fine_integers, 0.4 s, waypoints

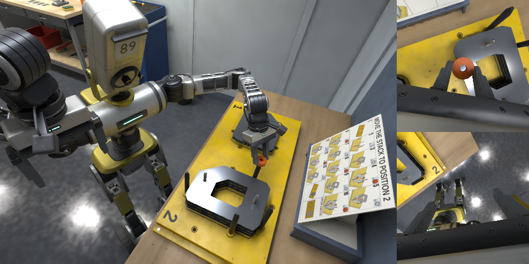R 332 -229 466, 0 0 -100, 0 -100 0, 110. L 477 284 190, 39 -8 -92, -20 -98 0, 38. Base. Camera 675 -241 814, -50 50 -70, 68 73 4
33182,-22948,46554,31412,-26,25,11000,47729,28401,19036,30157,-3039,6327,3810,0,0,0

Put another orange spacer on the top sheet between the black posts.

33163,-22929,46546,31420,-26,13,11000,53187,21057,17444,30022,-3692,6330,2553,0,-1,4
